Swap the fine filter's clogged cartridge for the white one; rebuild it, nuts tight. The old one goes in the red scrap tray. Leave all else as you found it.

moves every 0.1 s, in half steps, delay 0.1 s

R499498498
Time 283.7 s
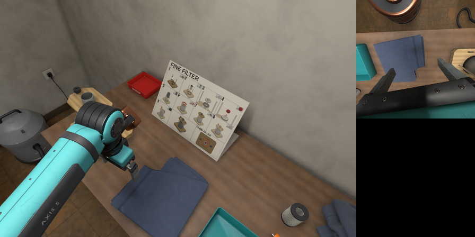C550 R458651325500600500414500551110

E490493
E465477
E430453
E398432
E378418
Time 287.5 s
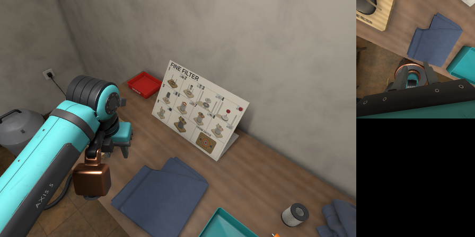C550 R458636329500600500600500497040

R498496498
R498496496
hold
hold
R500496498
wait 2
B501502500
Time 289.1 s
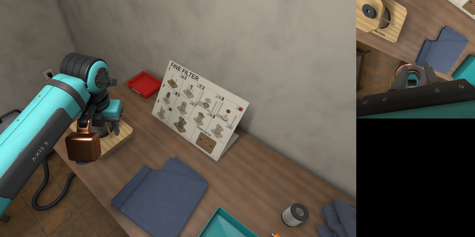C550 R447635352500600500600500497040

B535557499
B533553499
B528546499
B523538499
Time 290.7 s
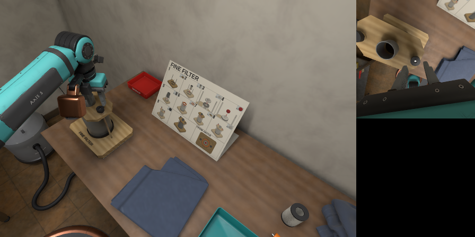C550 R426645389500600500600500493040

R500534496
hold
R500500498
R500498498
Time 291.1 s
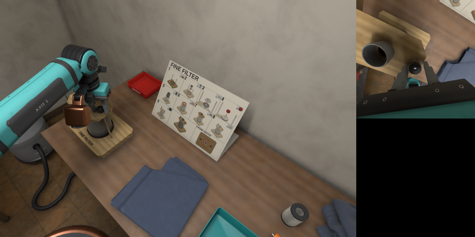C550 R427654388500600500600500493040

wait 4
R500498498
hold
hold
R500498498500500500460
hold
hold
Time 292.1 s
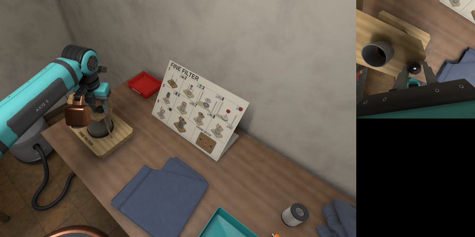C550 R426654388500600500600500493029

hold
R502498498500476500500
R502498498500430500500
R502498498500390500500
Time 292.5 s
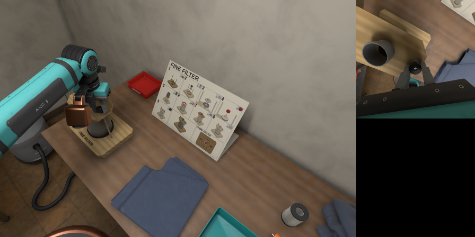C550 R426654388500600500600500501028

R502498498500370500500
R501498498500368500500
R499498497500368500500
R500498497500368500500
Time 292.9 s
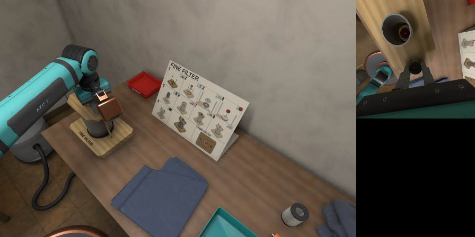C550 R427654389500600500570500572028

R499498496500368500500
R497498495500368500500
R499498494500368500500
R498498494500366500500
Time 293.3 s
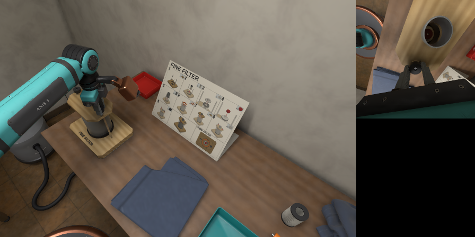C550 R427654389500600500494500600028

R497498493500366500500
R499498493500366500500
R498498492500368500500
R499498490499368501500
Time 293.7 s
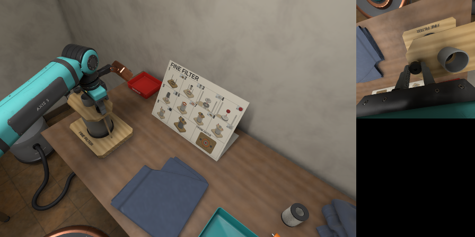C550 R427654389500600500421500562028

R498498489498368501500
R500498489498368501500
R501498490498368500500
R503498488498368500500
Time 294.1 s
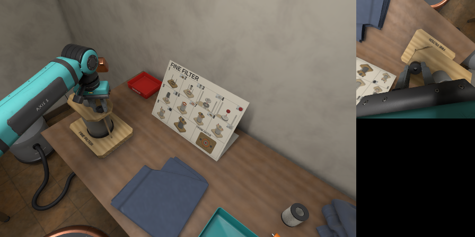C550 R426654390500600501401500483028

R503498488498368499500
R503498490498368499500
R503498490498368499500
R505498491499368498500
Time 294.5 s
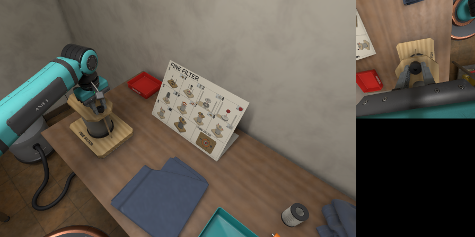C550 R426654389500600501447500415028

R505498491499368498500
R506498492500368498500
R506498494500386498500
R505498493500428498500
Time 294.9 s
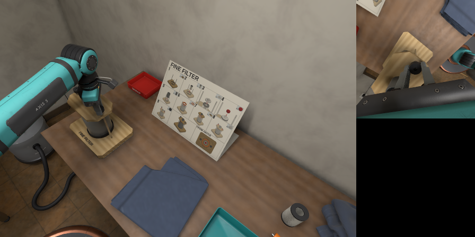C550 R426654389499600500527500404028

hold
hold
hold
R506498494498546499510
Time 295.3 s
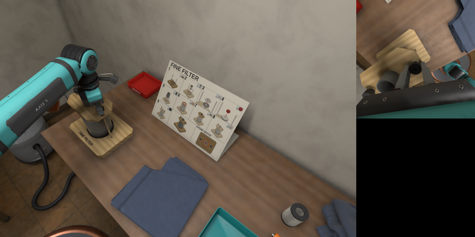C550 R426654389500600500547500412028

R506498494498594499500
R504498495498628499500
R500498498500634498500
R500498498502634498500
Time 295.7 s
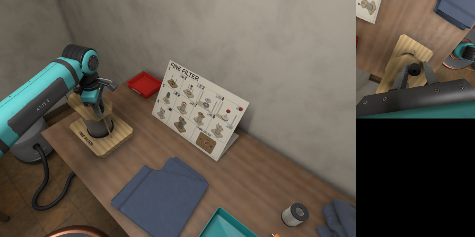C550 R427654388500600499493499400038

R500498498502634500500
R499496498502632499500
R499498498500632500500
R499498499500632500500
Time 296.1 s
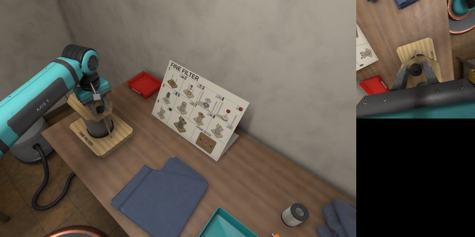C550 R427654388500600500421500439038

R499498497501632498500
R499496497501632498500
R498496498500632498500
R500498498500632500500
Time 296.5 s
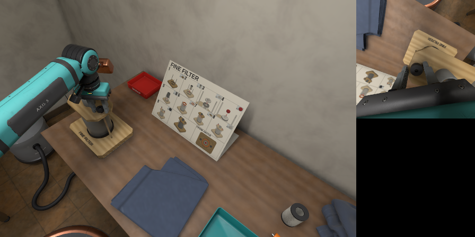C550 R427654388500600500402500517038

R499498498500632500500
R499498498502632499500
R499496498500632497500
R500498497498632499500
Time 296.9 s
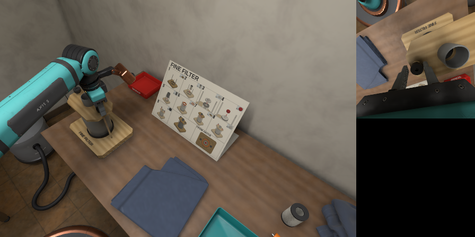C550 R427654388499600500447499585038

R499498497498632499500
R500498498500632500500
R500498498500632500500
R500498498500632500500
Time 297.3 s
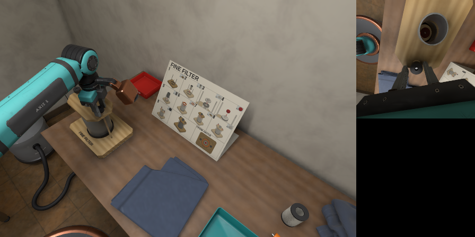C550 R427654388500600500527500596038

R499498498498632501500
R499496498498632501500
R499496499500632500500
R499498497500630500500
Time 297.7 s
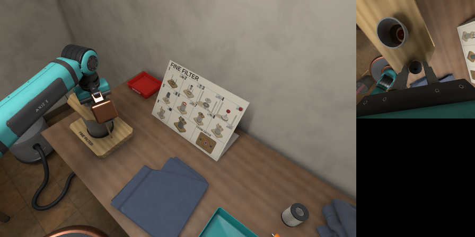C550 R427653388500600500590500545038

R499498497500596500500
hold
hold
hold
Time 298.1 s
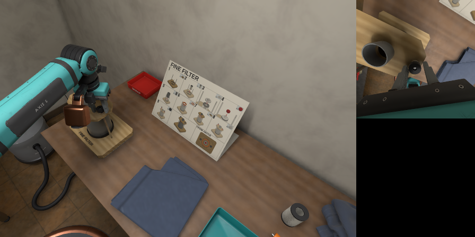C550 R427653388500600500600500493038

R500498498500454500461
R500498498500408500500
R500498498500372500500
R500498498500366500500
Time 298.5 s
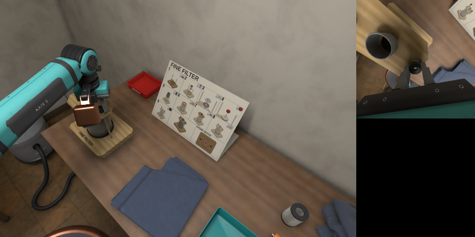C550 R427653388500600500596500527028

R501498498500366500500
R499498497500368500500
R499498496500368500500
R500498496500368500500
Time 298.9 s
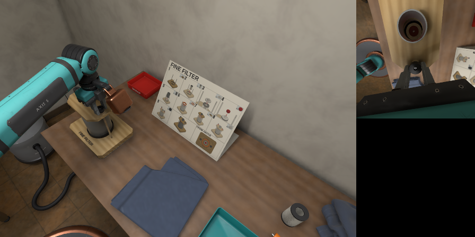C550 R427653389500600500544500590028

R498498494500368500500
R497498494500368500500
R498498494500368500500
R498498493500366500500
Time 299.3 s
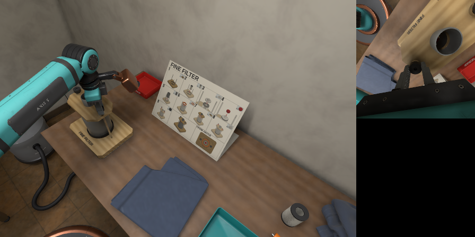C550 R427653389500600500463500593028

R497498492500366500500
R498498490500368500500
R500498490498368501500
R500498491498368501500
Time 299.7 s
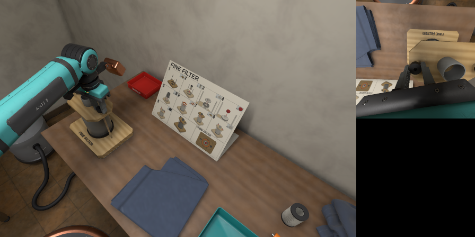C550 R426653389500600500406500535028

R502498493498368500500
R502498494498368500500
R501498494498368500500
R500498494498368499500
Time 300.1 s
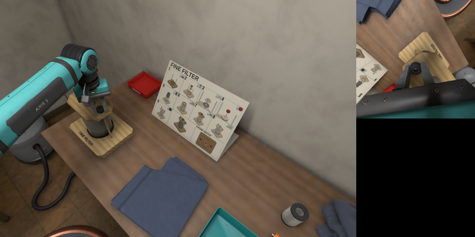C550 R426653389500600500411500454027

R502498494498368499500
R501498493499368499500
R503498493499368498500
R502498493499368498500
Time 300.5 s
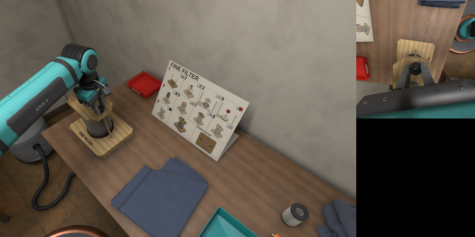C550 R426653389500600500475500403027

R501498494500370500500
R502498492500404500500
R502498492500450500500
hold
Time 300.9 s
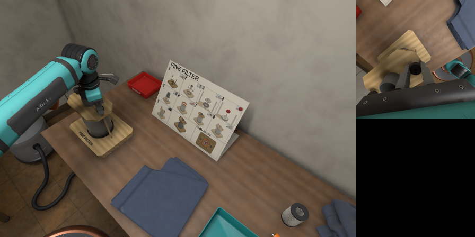C550 R426653389500600500545500411027

hold
hold
R501498494498546499511
R501498494498594499500
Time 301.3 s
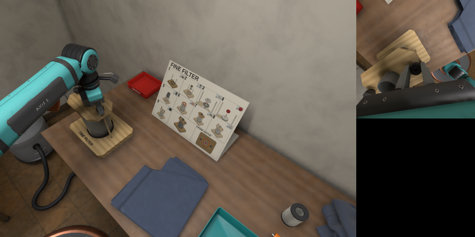C550 R426653389500600500546500411027

R501498494500628500500
R501498496500634498500
R500498498500634500500
R500498498500634500500
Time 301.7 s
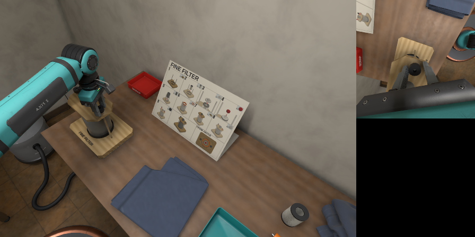C550 R427653388500600499472499404038

R499498498502632499500
R499498498502632499500
R500498497501632499500
R499498497501632498500
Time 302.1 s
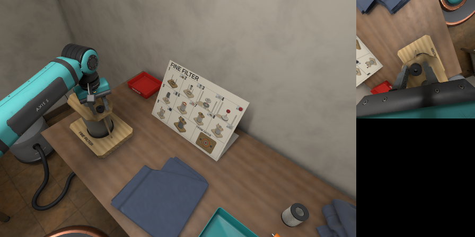C550 R427653388500600500410499456038

R501498498501632498500
R498496498500632500500
R500498498500632500500
R499498498500632500500
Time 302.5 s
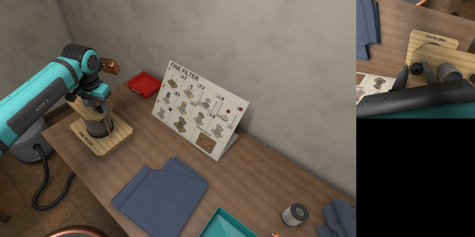C550 R427653388499600500407499537038

R499498498501632497500
R499496498500632497500
R498498499498632499500
R499498497500632500500
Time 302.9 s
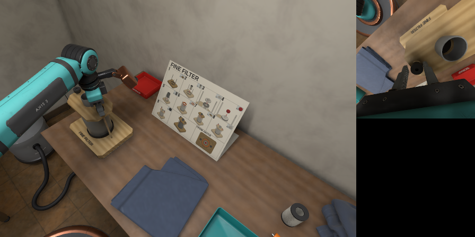C550 R427653388500600500465500594038

R500498498500632500500
R500496498500632500500
R500498498500632500500
R499498498498632501500
